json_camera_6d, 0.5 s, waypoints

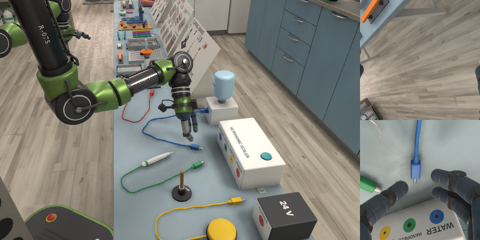R 38 44 959, 24 77 59, 15 -63 76, 26, tips 0 -22 145, 12 21 146, -12 21 147. L -487 -342 1348, 21 37 90, -40 88 -27, 126, tips 0 75 145, 12 -74 147, -12 -74 147. Base. Camera 664, 1 -81 -58
{"right": {"position": [0.038, 0.044, 0.959], "rotation": [-0.959, 0.097, 0.265, 0.147, -0.631, 0.761], "gripper": 0.026, "thumb": [0.000, -0.022, 0.145], "index": [0.012, 0.021, 0.146], "middle": [-0.012, 0.021, 0.147]}, "left": {"position": [-0.487, -0.342, 1.348], "rotation": [0.892, 0.307, -0.331, -0.402, 0.875, -0.269], "gripper": 0.126, "thumb": [0.000, 0.075, 0.145], "index": [0.012, -0.074, 0.147], "middle": [-0.012, -0.074, 0.147]}, "base": [0.000, 0.000, 0.000]}

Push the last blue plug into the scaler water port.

{"right": {"position": [0.041, 0.057, 0.964], "rotation": [-0.955, 0.048, 0.292, 0.204, -0.608, 0.767], "gripper": 0.029, "thumb": [0.000, -0.024, 0.145], "index": [0.012, 0.023, 0.146], "middle": [-0.012, 0.023, 0.147]}, "left": {"position": [-0.487, -0.342, 1.348], "rotation": [0.892, 0.308, -0.330, -0.402, 0.875, -0.269], "gripper": 0.126, "thumb": [0.000, 0.075, 0.145], "index": [0.012, -0.074, 0.147], "middle": [-0.012, -0.074, 0.147]}, "base": [0.000, 0.000, 0.000]}
